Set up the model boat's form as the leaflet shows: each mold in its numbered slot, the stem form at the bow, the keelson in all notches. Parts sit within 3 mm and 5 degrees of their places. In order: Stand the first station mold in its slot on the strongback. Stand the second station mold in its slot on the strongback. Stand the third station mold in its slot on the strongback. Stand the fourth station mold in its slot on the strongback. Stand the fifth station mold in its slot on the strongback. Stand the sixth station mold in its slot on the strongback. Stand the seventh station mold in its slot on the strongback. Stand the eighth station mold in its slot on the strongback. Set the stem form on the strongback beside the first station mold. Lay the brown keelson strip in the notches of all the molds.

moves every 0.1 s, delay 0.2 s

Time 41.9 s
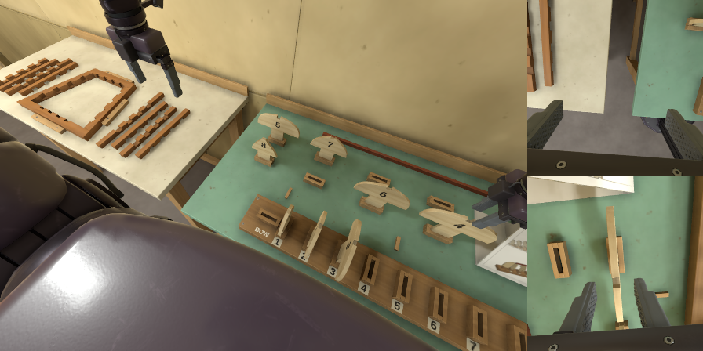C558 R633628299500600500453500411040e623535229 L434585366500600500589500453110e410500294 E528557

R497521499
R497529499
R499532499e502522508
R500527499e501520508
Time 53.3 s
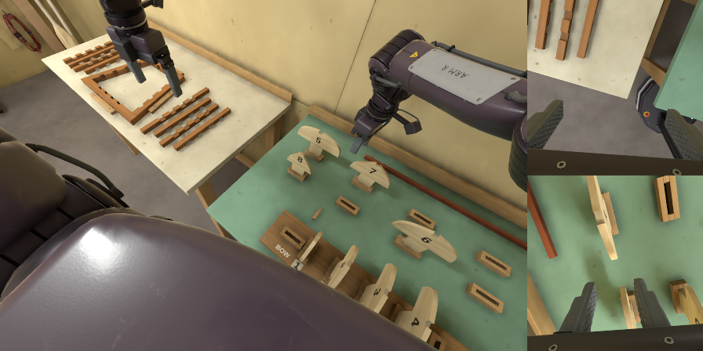C558 R572628354500600500424500435040e575540279 L434585366500600500589500453110e410500293 E528557

B510505534
B505503518
hold
hold
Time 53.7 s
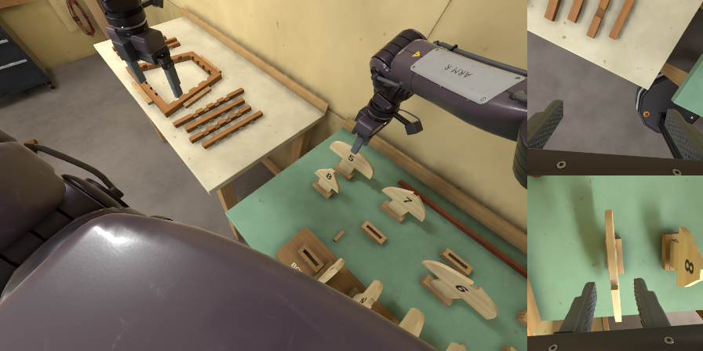C558 R572628353500600500424500435040e576540279 L435585365500600500589500453110e410500293 E528557

hold
hold
hold
hold
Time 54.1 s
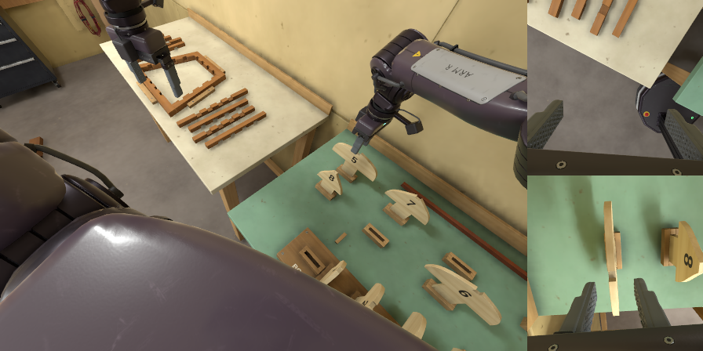C558 R572627354500600500424500435040e575540280 L435585366500600500588500453110e410500294 E528557

hold
hold
hold
R503510496500501500488
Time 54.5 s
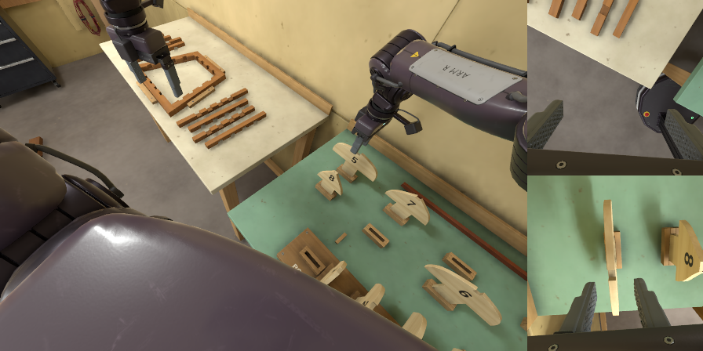C558 R572628354500600500424500435040e575540279 L435585366500600500589500453110e410500294 E528557

R505521496
R504529496500501500500
R502532497
R501528497
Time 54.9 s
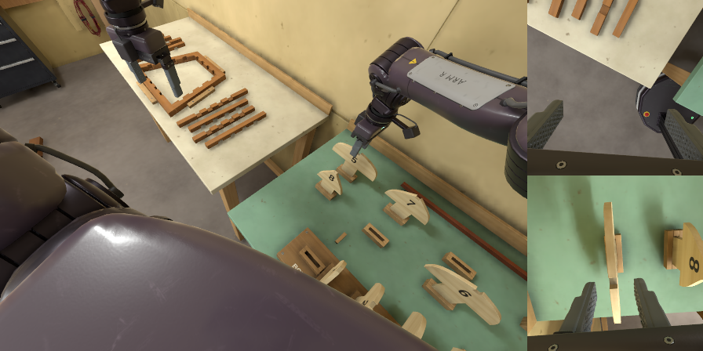C558 R574636353500600500423500436034e576545280 L435585366500600500589500453110e410500294 E528557

R500519497
R500509497
hold
hold
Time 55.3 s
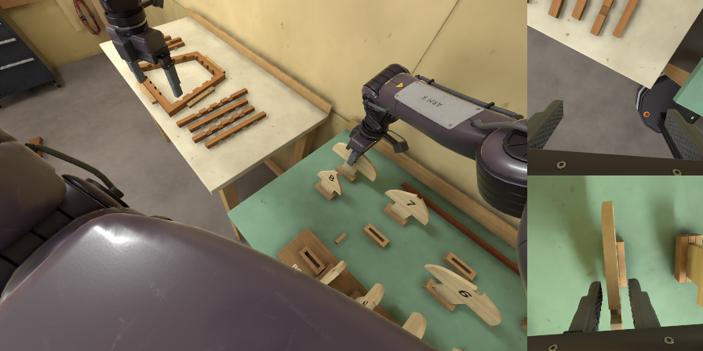C558 R574645353500600500423500436028e574551281 L435585366500600500588500453110e410500294 E528557

R500499497500500500472
hold
hold
hold
hold
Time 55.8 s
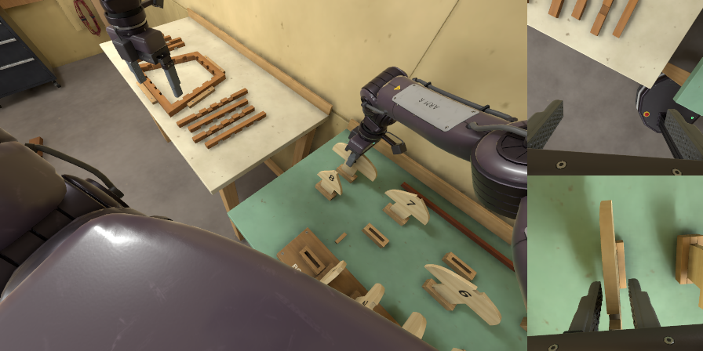C558 R574645353500600500423500436025e574551281 L435585366500600500589500453110e410500294 E528557

hold
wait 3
R501499497
R502498497
hold
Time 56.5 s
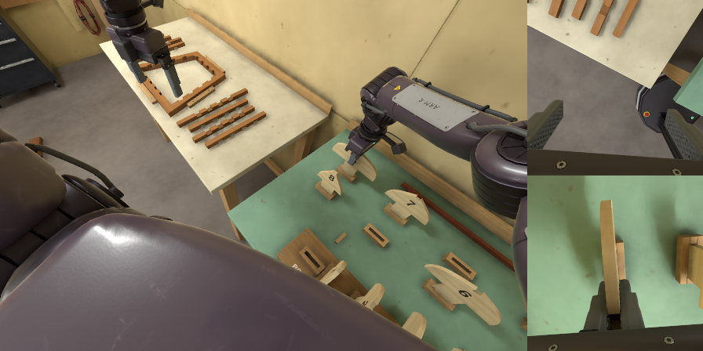C558 R574645353500600500423500436008e574551281 L435585366500600500589500453110e410500294 E528557

hold
hold
R501488497
R501476496
R500465492500495500500
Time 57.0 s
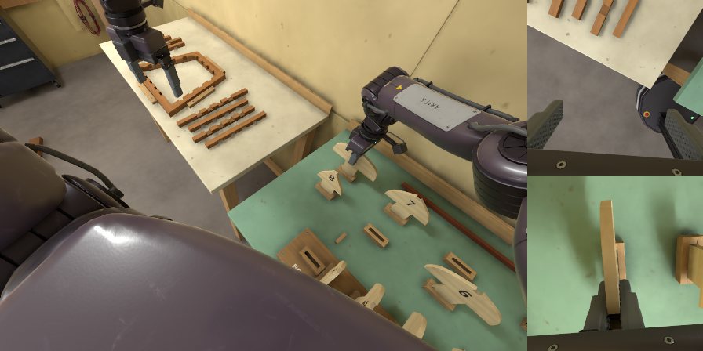C558 R574645353500600500423500436009e575550280 L435585366500600500589500453110e410500294 E528557

R500459486500489500500
R500463479500482500500
R499470474500476500500e518467484
R498475472500474500500
